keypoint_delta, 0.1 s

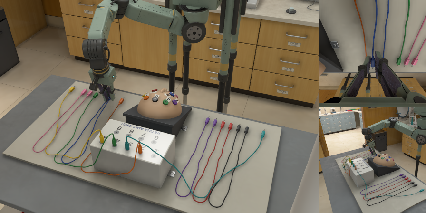R -211 823 1117, 9 97 22, -93 0 38, 11. Base. Camera 896, -1 62 79, 100 2 0

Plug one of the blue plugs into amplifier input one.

R493469453487500501507500493 B500500500
